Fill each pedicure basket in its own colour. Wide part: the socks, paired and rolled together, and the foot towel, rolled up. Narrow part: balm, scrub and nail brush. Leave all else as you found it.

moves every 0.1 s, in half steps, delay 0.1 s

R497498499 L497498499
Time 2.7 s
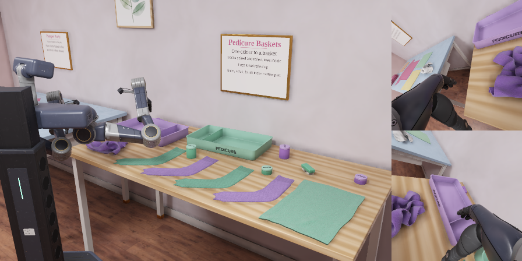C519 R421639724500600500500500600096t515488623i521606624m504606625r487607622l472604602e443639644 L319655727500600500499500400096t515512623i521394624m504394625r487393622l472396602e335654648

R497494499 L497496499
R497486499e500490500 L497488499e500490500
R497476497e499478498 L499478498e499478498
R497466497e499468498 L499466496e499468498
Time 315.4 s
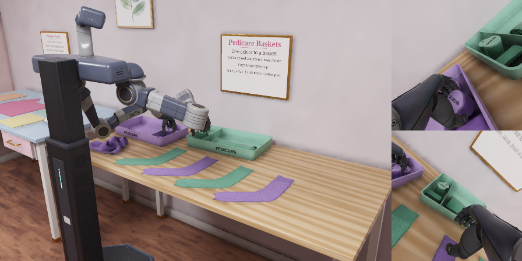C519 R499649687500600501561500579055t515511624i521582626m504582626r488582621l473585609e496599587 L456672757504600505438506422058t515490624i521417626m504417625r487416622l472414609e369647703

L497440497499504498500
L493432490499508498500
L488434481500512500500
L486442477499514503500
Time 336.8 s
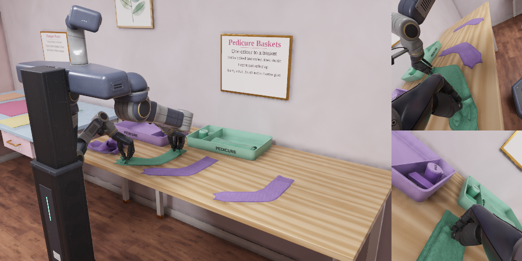C519 R467679705501600506560495580000t513539625i518553626m504552626r488547621l472549610e481610609 L407679675506600496400507504000t513463625i517449626m503450625r487453622l472451609e357654613

R495510506 L495510504
L498504501
hold
hold
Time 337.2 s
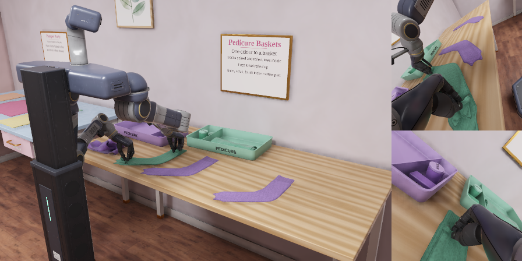C519 R466681707501600507560494580000t513539625i518553626m504552626r488547621l472549610e479611611 L406681677506600496400507503000t513463625i517449626m503450625r487453622l472451609e357655613

hold
hold
R501500496
hold
R501500497
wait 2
R503498501t505526489 L497498497t505474490m501506497
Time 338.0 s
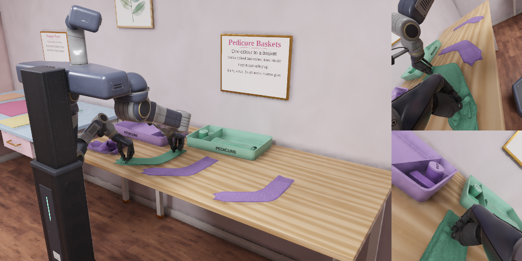C519 R466681707501600507560494580000t513539625i518553626m504552626r488547621l472549610e479611611 L406681677506600496400507503000t513463625i517449626m503450625r487453622l472451609e357655613

R506496505t504517493i502490496m501498497r499506501l499505501 L493498498t504483494i503508497m501499499r499494500l499494501
R506496506t503498498i503508501m500510499r499514501l499513501 L491498499t503501498i503494500m501487500r499484501l499484501
R506496506t502485499i503516499m500514499r499525502l500521500 L494496500498500501500t502513499i502481500m501480501r499477500l500476500
R506494506502500499500t501481500i501518500m500514500r500518500l501520499 L494496500t501516499i502479499m501483500r500481500l501482500
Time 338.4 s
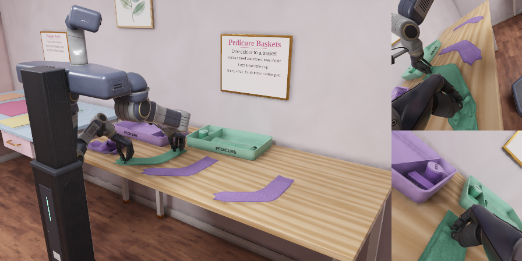C519 R467681708501600506560495580002t514540624i520556626m504557625r487556622l471557611e478611611 L405681677506600496400506503002t514462624i520447626m504444625r486444622l471442611e357655613

R506494506i501514498m500512500r501510499l501511499 L491498499t500516501m500489500r501489499l501492499
R506494506t500493500i500506499r501503498l501506499 L491498499t500507501i501493500l501496499
R506494506m500503500 L493496498i500499500
R506494506 L493496498t500499500
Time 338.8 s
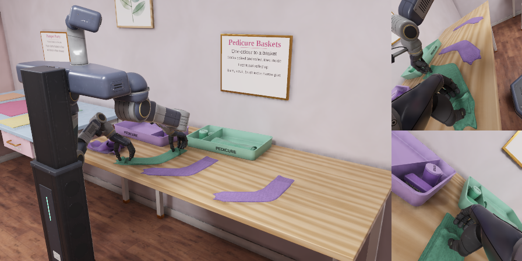C519 R469680710501600507560494580034t515522624i521572625m504571625r488571621l472573609e478611612 L403681677506600495400506503036t515479624i521428625m504429625r487429622l472428609e358655613

R506496506 L493498498
L496498499
L497498499
hold
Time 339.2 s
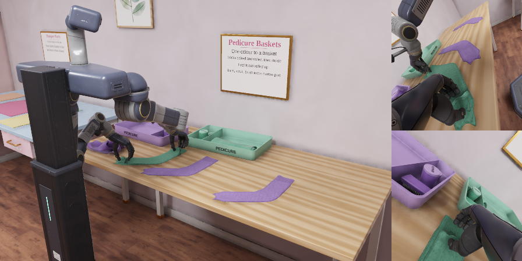C519 R470680711501600507560494580034t515522624i521572625m504571625r488571621l472574609e477610613 L402680677506600495400506503034t515478624i521428625m504429625r487428622l472426609e358655613

hold
R499484498 L497492499
R499472498 L495484497
R502466499499500498500 L495480497503500501500
R501466497 L496480499
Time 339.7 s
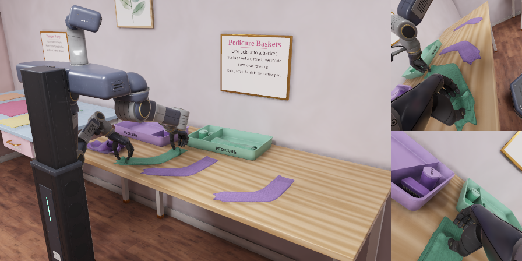C519 R470677711501600507560494580034t515522624i521572625m504571625r488571621l472574609e478609613 L402679677506600495400506503034t515478624i521428625m504429625r487428622l472426609e358655614

R499464498 L496480499
R500468500e508482504 L495482497
R501482497
R501492497 L499496498
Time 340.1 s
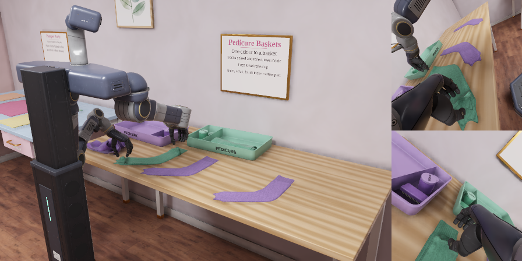C519 R470670712502600507560494580034t515522624i521572625m504571625r488571621l472574609e480606613 L401675677506600497400506503034t515478624i521428625m504429625r487428622l472426609e358655615

hold
hold
R502496480500496500500
R508492458498490501500
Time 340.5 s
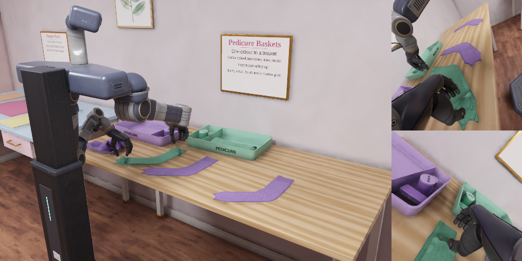C519 R470669712502600507560494580034t515522624i521572625m504571625r488571621l472574609e480605613 L401674677506600496400506503034t515478624i521428625m504429625r487428622l472426609e358655615

R517488434496484501500
R521484420496480501500
R523482413496478501500e569498428
R520482412494478500500
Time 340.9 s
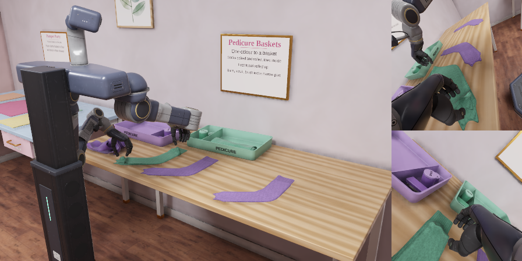C519 R473667699501600505551495586034t515522624i521572625m504571625r488571621l472574609e492607602 L401674677506600496400506503034t515478624i521428625m504429625r487428622l472426609e358655615

R516484411494476500500
R511488410494474502500
R504494408496472501500e542494415
R500496408498472501500e536490415
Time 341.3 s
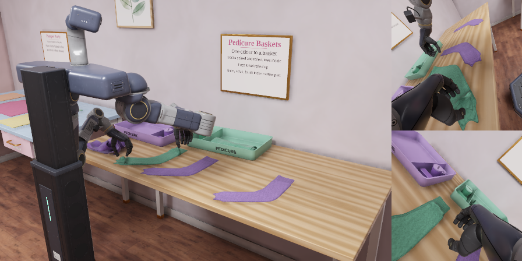C519 R477664680500600502535498594034t515522624i521572625m504571625r488571621l472574609e505607584 L401674677506600496400506503034t515478624i521428625m504429625r487428622l472426609e358655615

R494500408498470501500e528492416
R490502409498468501500e521490416
R487504412498468501500e518486417
R485504414498470501500e513482422
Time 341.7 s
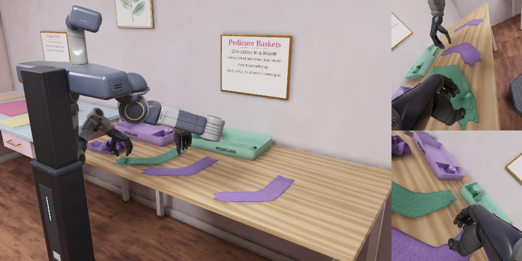C519 R476664660500600501513499599034t515522624i521572625m504571625r488571621l472574609e511605565 L401674677506600496400506503034t515478624i521428625m504429625r487428622l472426609e358655615

R486504423498474501500e510478432
R489504434500476500500e506476441
R492504450500482500500
R493502464498488501500
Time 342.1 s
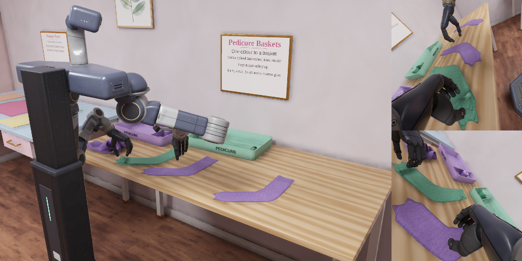C519 R474665644500600501493499600034t515522624i521572625m504571625r488571621l472574609e514601549 L401674677506600496400506503034t515478624i521428625m504429625r487428622l472426609e358655615

R495500483
R498500494500498500500
hold
hold
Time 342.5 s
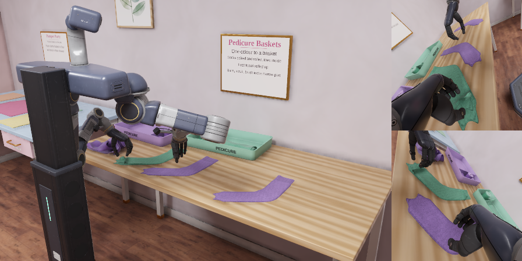C519 R473665639500600500487500599034t515522624i521572625m504571625r488571621l472574609e514599545 L401674677505600496400506503034t515478624i521428625m504429625r487428622l472426609e358655615

hold
hold
hold
R498498501
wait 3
L508506499t500499500r500504500l500504500
L517512501t501493499i500503500m500501500
L519516500t500497500m500503500r500503500l500503500
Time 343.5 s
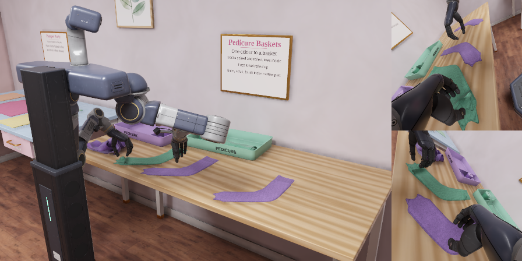C519 R473665639500600500487499599034t515522624i521572625m504571625r488571621l472574609e514599545 L401675677506600496400506503034t515478624i521428625m504429625r487429622l472427609e358655615

L515518501t500495499m500501500l500501500
L508522499t501488497i500506499m500504499
L504524499t500499500i500501500m500501500
L500514500501500497500t500493498i500505499m500503499
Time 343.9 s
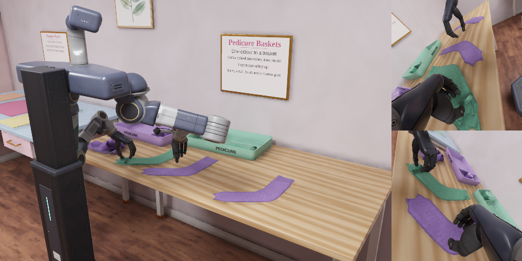C519 R473665639500600500487499599034t515522624i521572625m504571625r488571621l472574609e514599545 L405679677505600496400505504024t515471623i521432625m504431625r487432622l472430609e358655615

Lt499504502i500499501m500499501
Lt499505502m500500501
Lm500500501
L499500498i500499500
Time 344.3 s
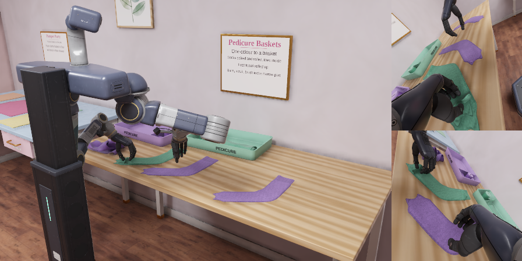C519 R473665639500600500487499599034t515522624i521572625m504571625r488571621l472574609e514599545 L405681677506600497400506504022t515470624i521434625m504432625r487432622l472430609e358655614

Lt500502500
hold
L497500499
L497502499
hold
L500502500
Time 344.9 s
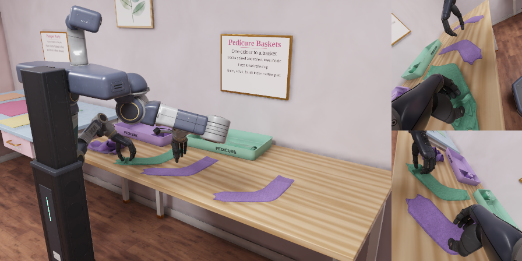C519 R473665639500600500487499599034t515522624i521572625m504571625r488571621l472574609e514599545 L405681677506600497400506504026t515474625i521433625m504433625r487432622l472430609e358655614

L499502498
L499502498
L497504499
L497504499
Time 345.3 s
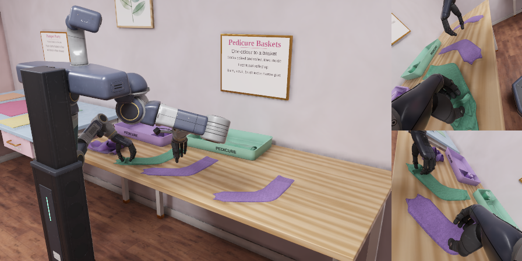C519 R473665639500600500487499599034t515522624i521572625m504571625r488571621l472574609e514599545 L405682677506600497400506503026t515474625i521433625m504433625r487432622l472430609e358655613

hold
L499502498
Lt501500500
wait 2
Lm500499500
L496502499t501510500i500491500m500491500r500491500l500492500
L494502500t501516499i500487500m500487500r500488500l500488500
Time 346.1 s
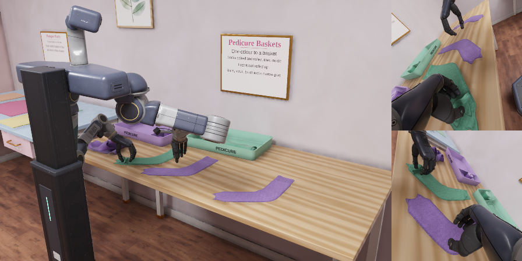C519 R473665639500600500487499599034t515522624i521572625m504571625r488571621l472574609e514599545 L405682677506600497400506504026t515474624i521433625m504432625r487432622l472430609e358655613

L491502499t501518499i500489500m500489500
L489504499498500501500t501515499
L489504499t501511500r500498500
L490502501
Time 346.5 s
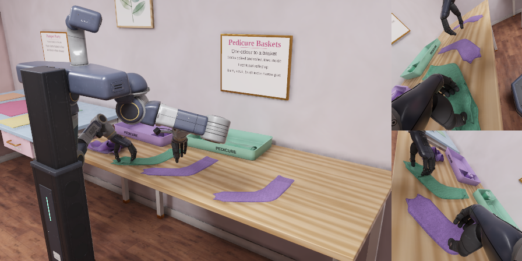C519 R473665639500600501487499599034t515522624i521572625m504571625r488571621l472574609e514599545 L404683677506600496400506504052t516488623i521421625m504421625r487420622l472418609e358655613

L490502501t500502501i500501500m500501500r500503500l500503500
L489504499t499494501i500503500m500502500r500506500l500506500
L489504499t499487500i500506500m500503500
Lt500487499i500506499m500503499r500504500l500504500
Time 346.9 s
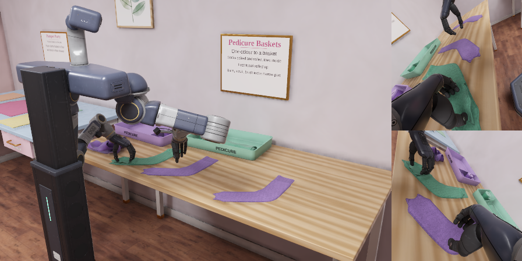C519 R473665639500600501487499599034t515522624i521572625m504571625r488571621l472574609e514599545 L402682677506600496400506504050t516487624i521422625m504422625r487424622l472422609e358655613

Lt500491499m500503499r500503500l500503500
L500502500i500503500m500504500r500505500l500505500
Lt500500501
R497498499 Lr500504500l500504500
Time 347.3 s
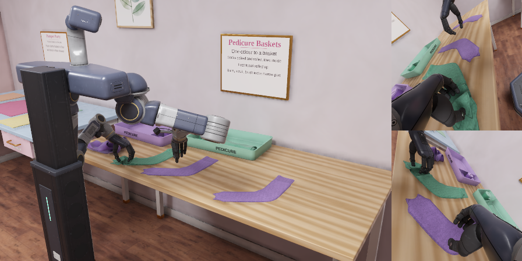C519 R473665639500600500487499599034t515522624i521572625m504571625r488571621l472574609e514599545 L402683678505600496400506504036t516478623i521428625m504426625r487429622l472427609e358655613

Li500501500m500502500r500503500l500503500
Li500501500m500502500r500503500l500503500
L497500499m500502500
L496492499
L492478501i500499500r500497500l500498500
L481476500t499500500m500499500r500494500l501495500
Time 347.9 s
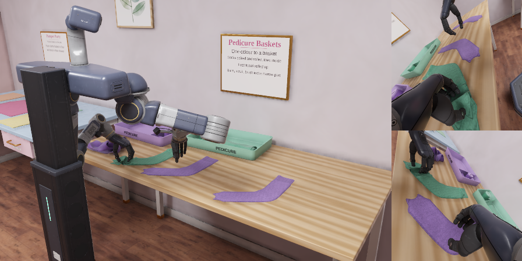C519 R473665639500600500487499599034t515522624i521572625m504571625r488571621l472574609e514599545 L402682677506600496400506504034t516478624i521429625m504429625r487433622l472431609e358655613

L470484499i500498500r500494500l501494500
L464492499i500499500
L460498500l500498500
L470500499
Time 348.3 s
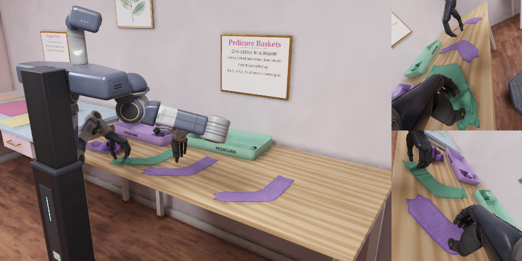C519 R473665639500600500487499599034t515522624i521572625m504571625r488571621l472574609e514599545 L397678678506600496400506503036t515478624i521428625m504428625r487427622l473426609e358655614

L487500500
L496500499
hold
hold
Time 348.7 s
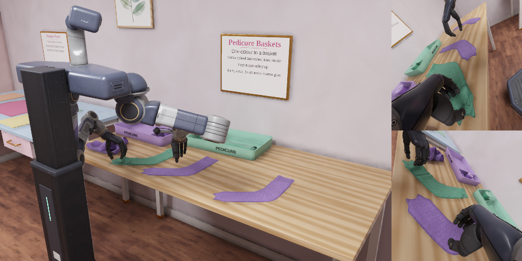C519 R473665639500600500487499599034t515522624i521572625m504571625r488571621l472574609e514599545 L393678678506600496400506504036t515478624i521428625m504428625r487427622l473425609e359655614

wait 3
L498500501
hold
hold
Lt500499500r500501500
L497504499501500497500t500495500i500505500m500505500r500505500l500504500
L497510499501498496500
L497514497t500495500r500505500l500505500
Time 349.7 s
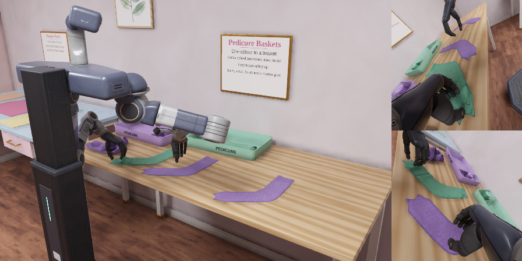C519 R473665639500600500487499599034t515522624i521572625m504571625r488571621l472574609e514599545 L393679678507600496400507503031t515476624i521430625m504430625r487430622l473427609e359655613

L497512497501500496500t500499500i500501500m499500500r500505500l500506500
L497506499t501492498i500504499m500502499r500505500l500506500
Lt500498500i500501500m500501500r500504500
Lt501490498i500505499m501503500
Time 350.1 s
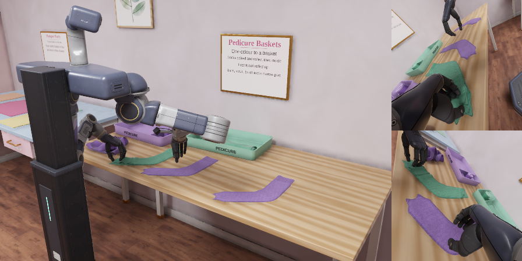C519 R473665639500600500487499599034t515522624i521572625m504571625r488571621l472574609e514599545 L392681678509600497400509503022t515470624i521434625m504433625r487436622l472434609e358655612

Lt499502501i500500501m500501501r500498500l500498500
Lt500496499i500502500m500501500r500501500l500501500
Lt499505501i500499500r500497500l500497500
Li500499500
hold
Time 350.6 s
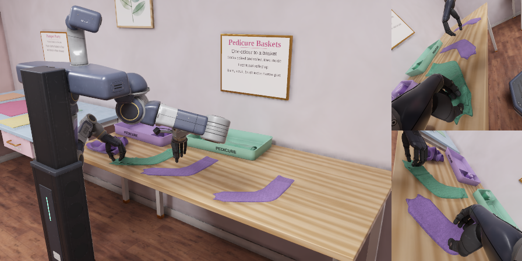C519 R473665639500600500487499599034t515522624i521572625m504571625r488571621l472574609e514599545 L392681678509600497400509503017t515467623i521436625m504435625r487436622l472434609e358655612

hold
L500502500
L500506500
L499506498
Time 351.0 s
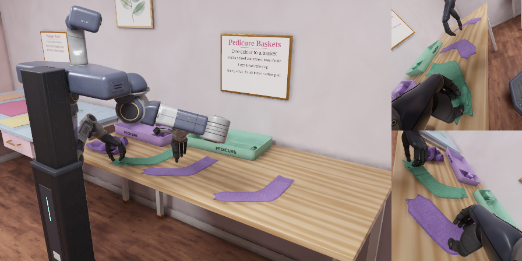C519 R473665639500600500487499599034t515522624i521572625m504571625r488571621l472574609e514599545 L392681678509600497400509503022t515471624i521435625m504435625r487434622l472432609e358655612

L499506498
L499506498
L499506498
L499506498
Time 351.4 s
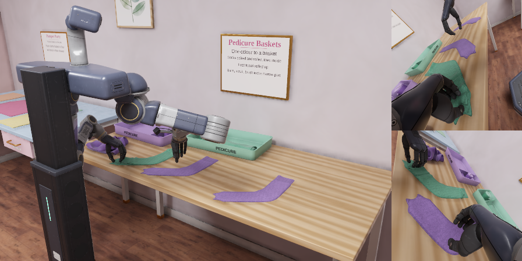C519 R473665639500600500487499599034t515522624i521572625m504571625r488571621l472574609e514599545 L393683678509600497400509503022t515471624i521435625m504435625r487434622l472432609e358655611

hold
Lt501501501m500500501
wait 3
Lm500499500
hold
Lt501499500i500501500m500502500r500502500l500502500
L499508498t500495500i500505500m500505500r500505500l500505500
L503508497498500501500r500505500l500505500
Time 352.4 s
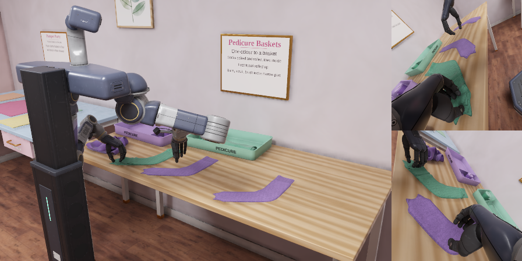C519 R473665639500600501487499599034t515522624i521572625m504571625r488571621l472574609e514599545 L393683678509600497400509503022t515471625i521435625m504435625r487434622l472432609e358655611

L506506498t500495500i500505500m500505500r500505500l500506500
L506506498t500495500i500505500m500505500r500505500l500506500
L504506499498502501500t500495500i500505500m500505500r500505500l500506500
L503506497499502503500t500495500i500505500m500505500r500505500l500506500
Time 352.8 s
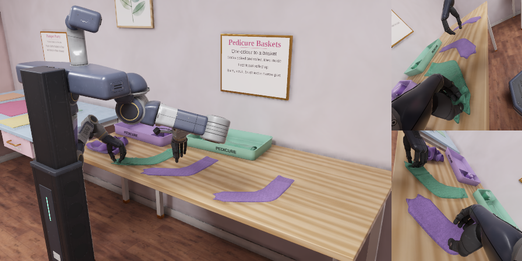C519 R473665639500600501487499599034t515522624i521572625m504571625r488571621l472574609e514599545 L394683678508600496400509503010t515466625i521441625m504441625r487440622l472439609e358655612

L503506497t500495500i500505500m500505500r500505500l500506500
L503506497t501494500i500505500m500505500r500505500l500506500
L501508497t501494500i500506500m500505501r500506500l501506500
L499508498t501492499i500506499m500505500r500506500
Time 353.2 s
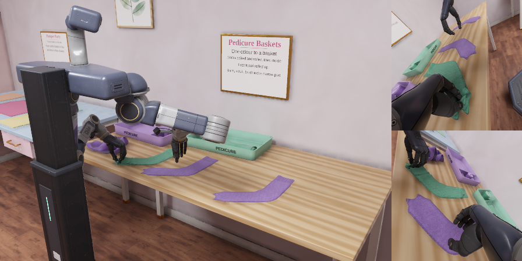C519 R473665639500600501487499599034t515522624i521572625m504571625r488571621l472574609e514599545 L395683678507600496400508504001t514462625i521446626m504447625r487447622l472447610e358655612

Lt501496499i500506498m500505500r500505500
R498500501 L497508499t501488496i499506498m500502498
Lt502479492i499510496m501504497
Lt504471488i498514494m501506496
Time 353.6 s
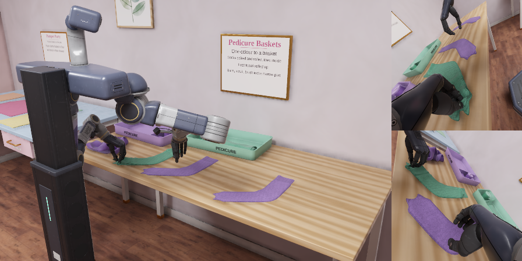C519 R473665639500600501487499599034t515522624i521572625m504571625r488571621l472574609e514599545 L396683678507600496400508504000t514462626i521448626m504450625r487453622l473451610e358655612

Lt504471488
L497506497
L498500501500500500500
L500498500501500502500
L499498498500500506500
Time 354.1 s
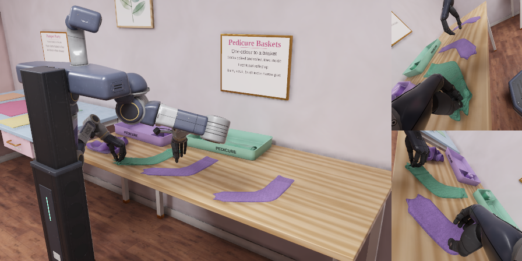C519 R473665639500600500487499599034t515522624i521572625m504571625r488571621l472574609e514599545 L395682678507600496400507504000t514460625i521448626m504449625r487453622l473451610e358655612

L501494496499500509500
L505486496499498511500
L508480498502498512500
L506478500502500512500
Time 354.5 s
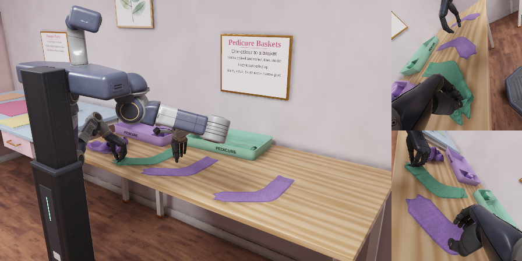C519 R473665639500600500487499599034t515522624i521572625m504571625r488571621l472574609e514599545 L396681677500600496400500503000t514460625i521448626m504449625r487453622l473451610e358655613

L508480499500500513500
L508484499500500513500
L508490498500500513500
L510492497502500512500
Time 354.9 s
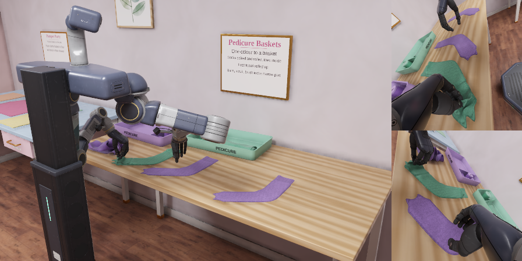C519 R473665639500600500487499599034t515522624i521572625m504571625r488571621l472574609e514599545 L398677677490599496401490503000t514460625i521448626m504449625r487453622l473451610e359655617

L510494499502500512500
L510496499500500513500
L510498499500500513500
L512496498502500512500
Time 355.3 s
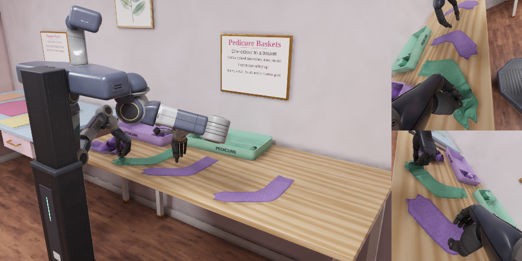C519 R473665639500600500487499599034t515522624i521572625m504571625r488571621l472574609e514599545 L400676677481598497402481503000t514460625i521448626m504449625r487453622l473451610e360655620

L512496498502500512500
L510496499500500513500
L510498497500500513500
L510498499501500510500
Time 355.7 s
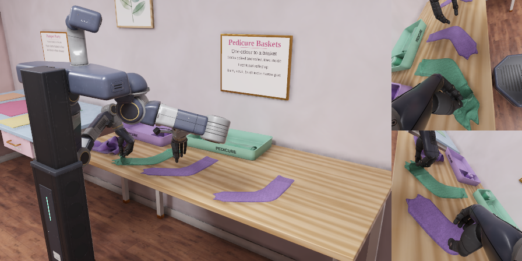C519 R473665639500600500487499599034t515522624i521572625m504571625r488571621l472574609e514599545 L402675677471596497404471503000t514460625i521448626m504449625r487453622l473451610e361655623

L510502499501500510500
L510504499500500513500
L510506499500502513500
L510506497502500512500
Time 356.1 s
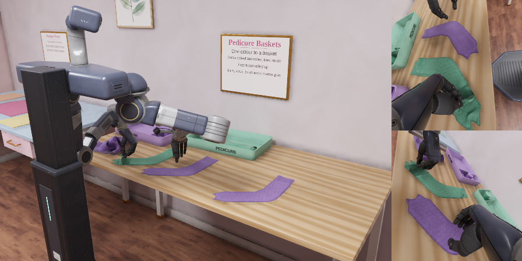C519 R473665639500600500487499599034t515522624i521572625m504571625r488571621l472574609e514599545 L404676677463593497407463503000t514460625i521448626m504449625r487453622l473451610e363654627

L510506497502500512500
L510506499500500513500
L510510499499500511500
L508512499501500508500
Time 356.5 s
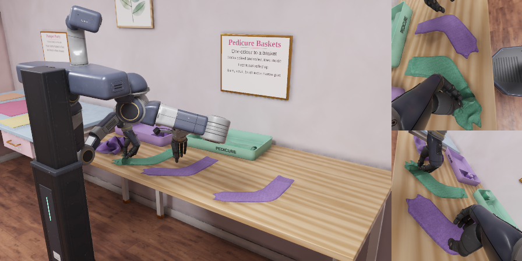C519 R473665639500600501487499599034t515522624i521572625m504571625r488571621l472574609e514599545 L407677677454589497411454503000t514459625i521448626m504449625r487453622l473451610e364654629

L506512498501500508500
L504512499
L504508499501500502500
hold
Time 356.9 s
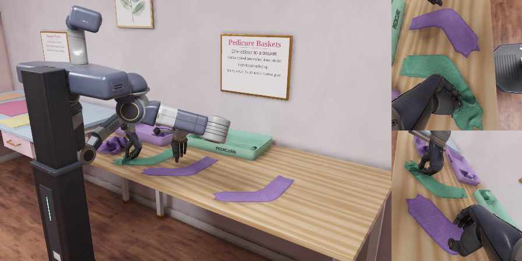C519 R473665639500600500487499599034t515522624i521572625m504571625r488571621l472574609e514599545 L408680677450586497414450503000t514459625i521448626m504449625r487453622l473451610e365654631

hold
L502498499
L506496498t503479491i499512495m500505497r500498500l499498500
L506496498502502499500t502493496i499502498m500497499r500492500l499493500
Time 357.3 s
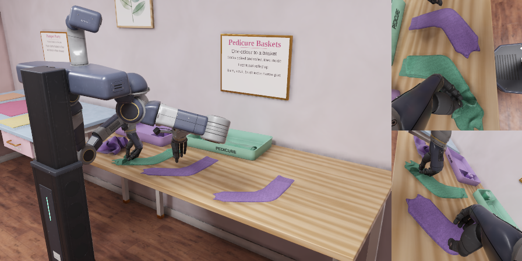C519 R473665639500600500487499599034t515522624i521572625m504571625r488571621l472574609e514599545 L409680677450586498414450503000t514459625i521448626m504449625r487453622l473451610e366653631

Lt501506499i500490501m500491500r500486500l499486500
Lt501510500i499490500m500489500r500489500l500489500
Lt501511500i500490499m500490500r500492500
Lt500507500i500496499m500496500r500496500l501496500
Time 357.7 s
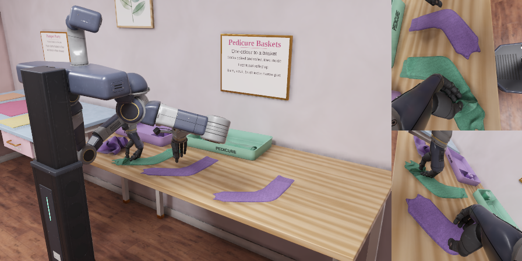C519 R473665639500600500487499599034t515522624i521572625m504571625r488571621l472574609e514599545 L410679677450586499414450503011t515465624i521439626m504440625r487441622l472438610e366653631

Lt500502500i500499499
Li500501500
hold
hold
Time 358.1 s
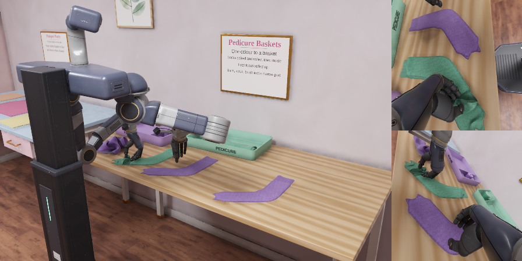C519 R473665639500600500487499599034t515522624i521572625m504571625r488571621l472574609e514599545 L409679677450586499414450503017t515469624i521438625m504437625r487438622l473436610e366653631

hold
L504490499499500496500t500504500i500495500m500496500r500495500l500495500
L510482499499500492500t500505500i500494500m500494500r500493500l500494500
L511476501498498486500t500505500
L506474500499498484500
